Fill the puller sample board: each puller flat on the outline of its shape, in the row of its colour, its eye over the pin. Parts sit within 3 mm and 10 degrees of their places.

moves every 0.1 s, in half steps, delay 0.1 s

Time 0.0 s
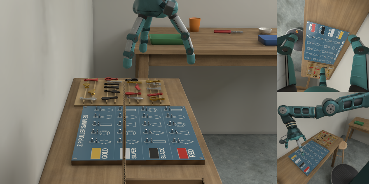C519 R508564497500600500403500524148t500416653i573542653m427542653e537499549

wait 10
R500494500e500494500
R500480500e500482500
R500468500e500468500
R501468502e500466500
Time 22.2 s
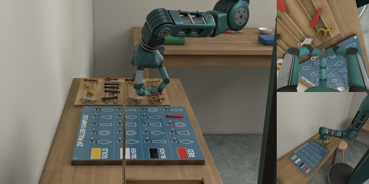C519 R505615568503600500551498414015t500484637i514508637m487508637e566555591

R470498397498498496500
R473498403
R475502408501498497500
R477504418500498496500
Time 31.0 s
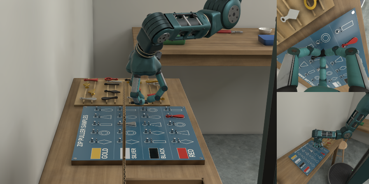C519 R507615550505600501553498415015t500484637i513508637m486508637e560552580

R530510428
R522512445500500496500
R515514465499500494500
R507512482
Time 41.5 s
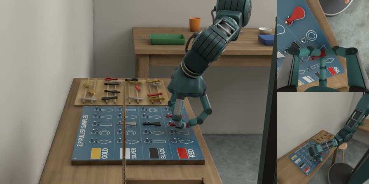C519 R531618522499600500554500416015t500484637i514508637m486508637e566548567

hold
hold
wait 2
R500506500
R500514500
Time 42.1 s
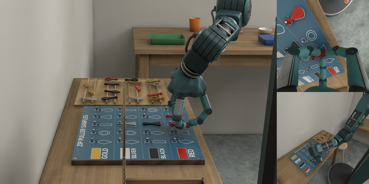C519 R531618522500600500554500416015t500484637i514508637m486508637e566548566

R500518500
R500518500
R500514500
R500508500
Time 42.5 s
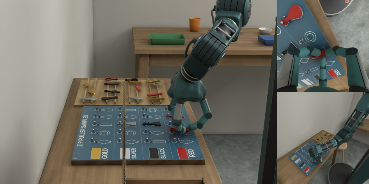C519 R531622522500600500554500416015t500484637i514508637m486508637e566548565

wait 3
Rt500501499i499499499m502498498
Rt500501500i499500500m501500500
Rt500499500i501501500m499501500
Rt500498500i502501500m498501500
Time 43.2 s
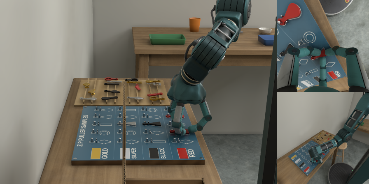C519 R531623521500600500554500416015t500484637i514508637m486508637e566548565

Rt500497500i503502500m497502500
Rt500496500i503502500
hold
hold
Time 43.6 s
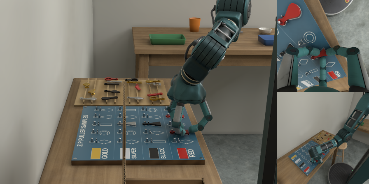C519 R531623522500600500554500416022t500481637i517510637m483510637e566548565

R500496500
R500490500m500500499
R497480512
R491472530500502500500
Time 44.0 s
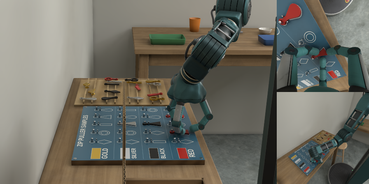C519 R531621522500600500554500416024t500480637i517510637m483510637e566548567

R486470552497506499500
R481476572495508498500
R477484587494512501500
R475490598494516501500
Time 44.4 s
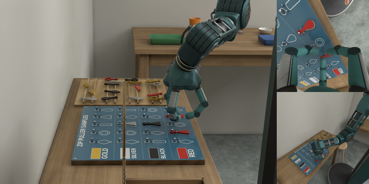C519 R528616534500600497550497413024t500479637i517510637m483510636e569554580

R474496605496520500500
R476498609499524498500
R475500613501530497500
R477500617501534497500
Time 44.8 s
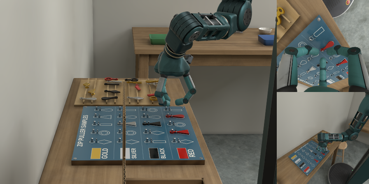C519 R522614557500600494535494406024t500479637i517510637m483510636e573556594

R478502619503536497500
R479502621505538496500
R480502618505540498500
R479502616508540499500
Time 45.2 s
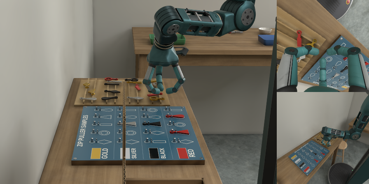C519 R518615583502600494507494400024t500479637i517510637m483510636e577557599

R478502614508536499500
R479502612507534501500
R482502608505532502500
R481504602505528502500
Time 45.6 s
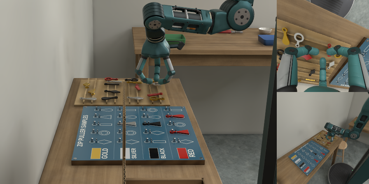C519 R514615608501600498480498402024t500479637i517510637m483510636e574557601

R483508590505522502500
R485512576504518500500
R488512558503514501500
R492508536503508501500
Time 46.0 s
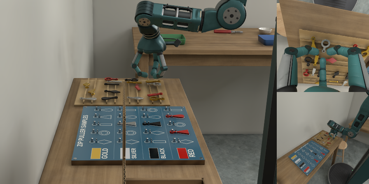C519 R511617626500600499465499406024t500479637i517510637m483510636e569556603

R495506519502504499500
hold
hold
hold
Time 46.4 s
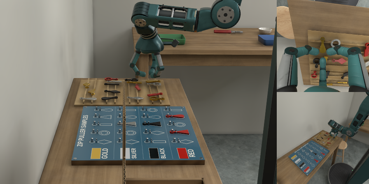C519 R510618630501600500462500408024t500479637i517510637m483510636e568556604

hold
hold
R500506500501500502500
R500514500
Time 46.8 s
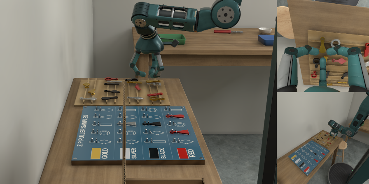C519 R510618630500600500462500408024t500479637i517510637m483510636e568556603

R500520500
R498520501
R498514501
R500508500
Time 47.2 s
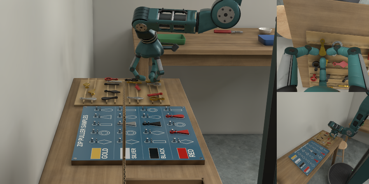C519 R509622630500600500462500407024t500479637i517510637m483510636e567556604

R500504500
hold
R500500500
hold
Rt500503500i497498500m502499500
Rt500506500i495497500m504498500
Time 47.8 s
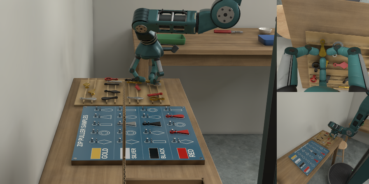C519 R509623630500600500462500408024t500480637i517510637m483510636e567556604

Rm504498500
Rt500505500i495497500m504498500
Rt500501498i498499498m502499499
Rt500502497i496498496m503498497
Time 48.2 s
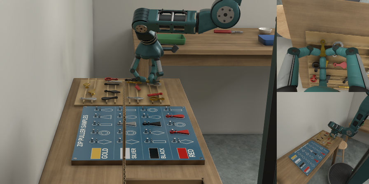C519 R509623630500600500462500407017t500484638i514508638m485509637e567556604

hold
R500494500i497498498
R499484498498502501500t500502499
R490472491500510504500
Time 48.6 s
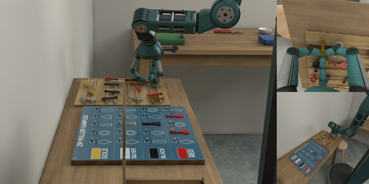C519 R510622630500600500462500408017t500483637i514508637m485509636e568556603

R478466485500520509500
R464468477496532515500
R455476472494540520500
R449480468492548527500
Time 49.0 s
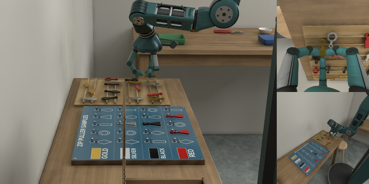C519 R504615626491600499446494416017t500483637i514508637m485509636e564555603

R447482464488552532500
R444484461484556533500
R443486460480558535500
R446490456476562530500
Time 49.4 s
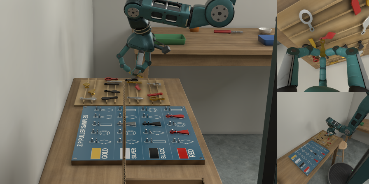C519 R491612618467594498421472445017t500483637i514508637m485509636e562555603

R452492451473568523500
R459494446471572515500
R466498443468574507500
R475502439467574499500
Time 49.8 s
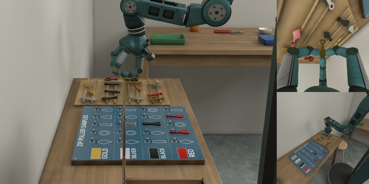C519 R480610605453588502412453504017t500483637i514508637m485509636e558554602

R481502436466574493500
R485504437468574488500
R490506437469574485500
R494510437470576482500
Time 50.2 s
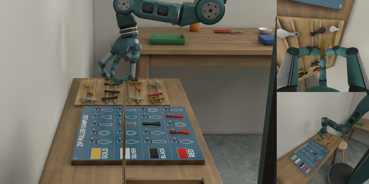C519 R477611593460592505424464554017t500483637i514508637m485509636e552552601

R497510438472576482500
R499510439476576480500
R500508441478578479500
R501508443481578478500
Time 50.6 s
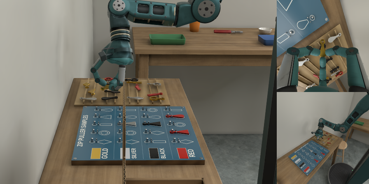C519 R477613580478597506464486592017t500483637i514508637m485509636e549551598

R502510445486576478500
R503510448489572479500
R503508453491566480500
R501508458494558481500
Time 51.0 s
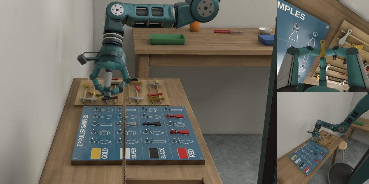C519 R478615568497600503517498599017t500483637i514508637m485509636e547550595

R503508466497546484500
R503510477500530489500
R501512487499518494500
R500510496
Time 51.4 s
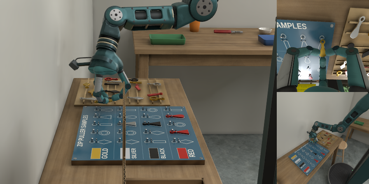C519 R478617561508600501545496589017t500483637i514508637m485509636e545549592

R502502499500502500500
hold
R500500500
hold
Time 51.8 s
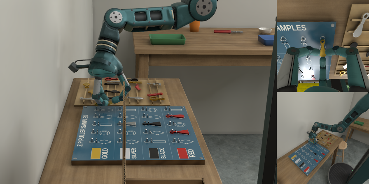C519 R478618561509600500547496588017t500483637i514508637m485509636e545549592

hold
Ri497497498m502498499
hold
hold
R500504500
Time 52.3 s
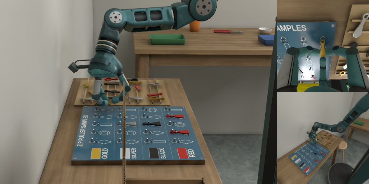C519 R478618561509600500547496588017t500483637i514508637m485509636e545549592

R498508501
R497512499
R499516498
R500514500
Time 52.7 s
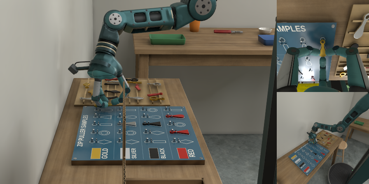C519 R478621561509600500547495588017t500483637i514508637m485509637e544548592

R500510500
Rt500502499m502499499
hold
Ri498499499
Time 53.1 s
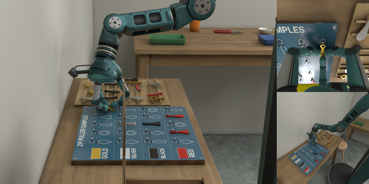C519 R478622561509600500547496588012t500485636i512507636m488507635e544548592

hold
R500498500t500501500
R500492500
R500486500i498499500m501499500
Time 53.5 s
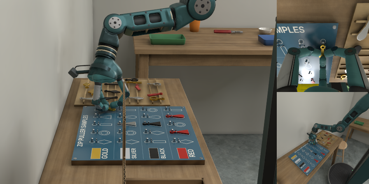C519 R478622561509600500547496588010t500486636i511506635m488507635e544548592

R500482500t500501500
R501482502i499499500
R500486500t500504501i498499501m502499501
R500492500t500504501i497498501m503498501
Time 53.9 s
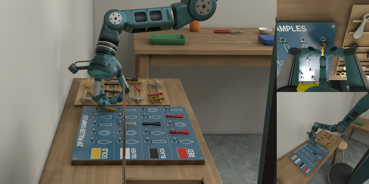C519 R478618561508600500547496588007t500487636i509505635m489506635e545548592

R500496500t500504500i497498501m503498501
Rt500505500i496498500m504498500
Rt500505500m504498500
Rt500501499i498499499m501499499
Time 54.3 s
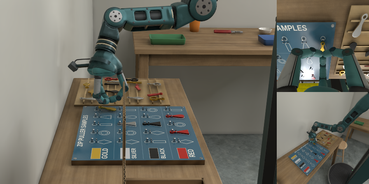C519 R478617561509600500547496588000t500492637i507504637m492504637e545548592

Rt500503498i495497497m504498498
R502500499501502502500
R504498498501510506500t500499498i500500498m499500498
R508498499499516513500t500492499i507504499m493504499
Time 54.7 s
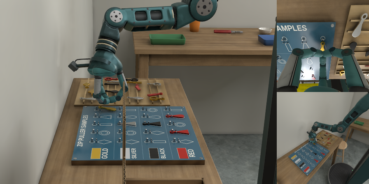C519 R478617561507600500550496587000t500492637i507504637m493504637e547549592

R510500498499522518500t500488500i511506500m490506500
R513500499500526520500t500490500i509505500
R512500497500526520500t500495500
R509502496499520518500
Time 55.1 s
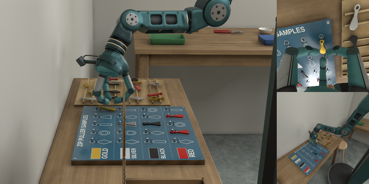C519 R480617560493600500564505576022t500480637i516509636m483510637e558554594

R505502498499514512500i501501500
R504502498499508507500
R500502500500504504500
hold
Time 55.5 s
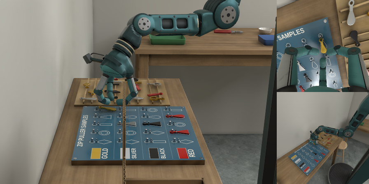C519 R481617560486599500569510571024t500480637i517510636m483510637e563555595

hold
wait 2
R500508500499498494500
R500516500500496489500
R500520500500498491500
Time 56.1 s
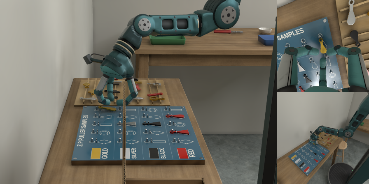C519 R481619560489599500569508572024t500480637i517510636m483510637e561554594

R501520502
R501516502
R500508500
R500504500
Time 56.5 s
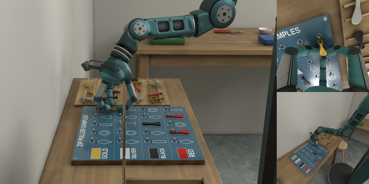C519 R481623560492600500569506572024t500480637i517510636m483510637e559554594

hold
hold
Rt500505500i496498500m504498500
hold
Rt500505500i496498500m505497500
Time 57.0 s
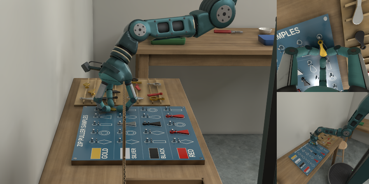C519 R481623560492600500569506572018t500483637i515509637m485509637e559554594

Rt500499500i499500500m505497500
Rt500501499i498499499m502499499
Rt500502498i497498498m503498497
R500498500
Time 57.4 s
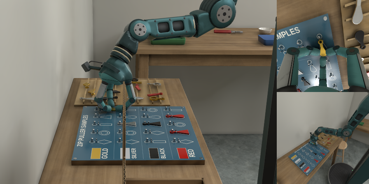C519 R481623560492600500569506572017t500483637i515509637m486508637e560554594

R500492500
R500486500m502499498
R500482500
R498482501499498498500
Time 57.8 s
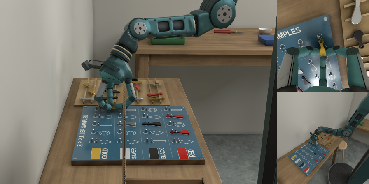C519 R481621560492600500569506572017t500483637i515509637m487508636e560554594

R492486501500496491500
R487492501501494487500
R486496502500492485500
R488498503500492485500
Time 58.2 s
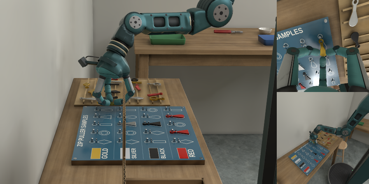C519 R480618560498600500566501575017t500483637i515509637m487508636e554552593

R492500501500496489500
R496500502499498494500
hold
hold
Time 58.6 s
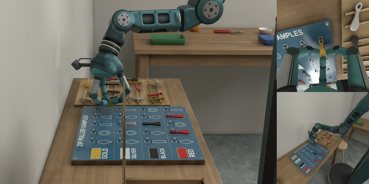C519 R478618561505600500564497577017t500483637i515509637m487508636e549551592

hold
hold
hold
R500502500500492500500
R502506499500486500500i496498497m501499500
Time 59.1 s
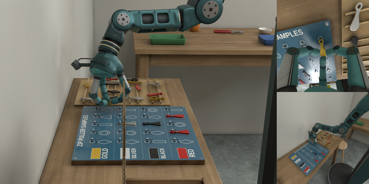C519 R479618561505600500562497578017t500483637i515509637m487508636e549550592

R500506500
R500506500
R500510500
R500514500
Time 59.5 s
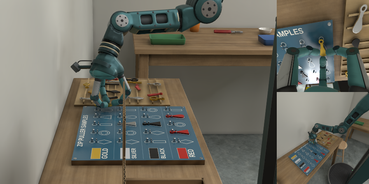C519 R479620560506600500559497581017t500483637i515509637m487508637e549550592

R500512500
R500508500
R500504500
hold
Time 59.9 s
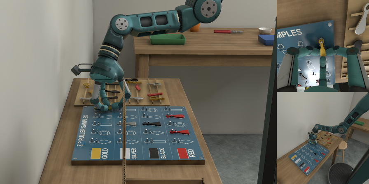C519 R479622560505600500559497581017t500483637i515509637m487508637e548550592

hold
Ri497498498
Rt500501500i499499500m501500500
Rt500499500i501500500m499500500
Rt500498500i501501500m499501500
Rt500497500i502501500m498501500
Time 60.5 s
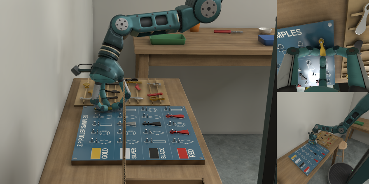C519 R479622560505600500559497581017t500482637i515509637m486508637e548550592

Rt500495500i505503500m494503500
Ri504502500
hold
hold
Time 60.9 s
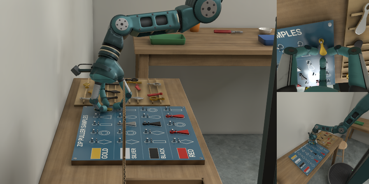C519 R479622560505600500559497581028t500477637i519511637m481511637e548550592

hold
hold
R500492500
R502484504
R513476519501496502500
